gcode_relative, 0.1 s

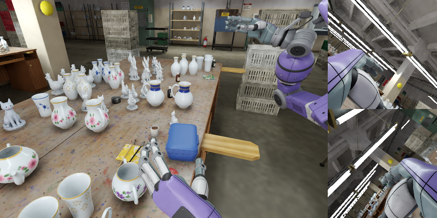R 434 -357 545, 91 41 10, 39 -90 19, 82, tips 15 -2 124, 21 95 126, 4 96 125, -12 96 122. L 505 128 329, 36 -93 1, -83 -32 -45, 94, tips 15 8 124, 21 -100 125, 4 -101 125, -12 -101 122. Camera 438 394 576, 29 -83 -47, -94 -33 0

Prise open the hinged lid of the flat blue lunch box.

T1 G91 G1 X4.4 Y0.4 Z-14.6 A-3.4 B1.6 C1.3 S61.6
T1 M100 (thumb) 0.0 4.0 0.1
T1 M100 (index) 0.0 -3.1 0.0
T1 M100 (middle) 0.0 -4.5 0.0
T1 M100 (ring) 0.0 -4.5 -0.1
T2 G91 G1 X1.5 Y-8.9 Z-7.0 A3.2 B-0.8 C-1.0 S84.4
T2 M100 (thumb) 0.0 -4.9 1.2
T2 M100 (index) 0.0 3.8 0.7
T2 M100 (middle) 0.0 1.1 0.0
